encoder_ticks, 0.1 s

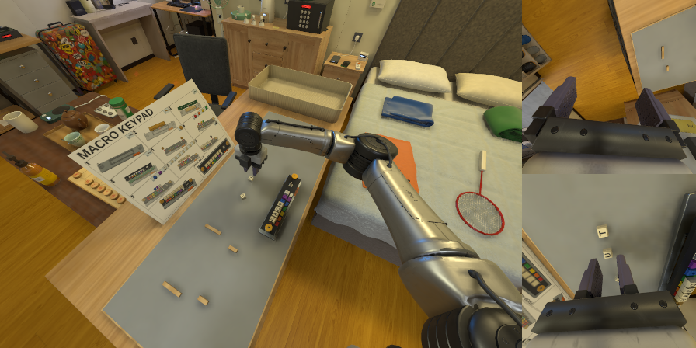R joints 76 37 -75 92 79 -96 110, 571 -197 77, 0 0 -100, -84 -54 0, 26. L joints 159 74 -129 117 117 -108 41, 352 407 338, 0 0 -100, 0 -100 0, 94. Torso joints 281. Base. Head -30 54. Camera 224 -36 571, 51 -29 -81, -50 -87 0
2912,2470,1192,3092,2948,950,3301,26,3853,2894,583,3383,3385,822,2519,94,281,0,0,2048,1710,2666

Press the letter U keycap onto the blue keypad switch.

2895,2463,1185,3074,2928,971,3289,26,3853,2894,584,3384,3385,823,2519,94,281,0,0,2048,1712,2665
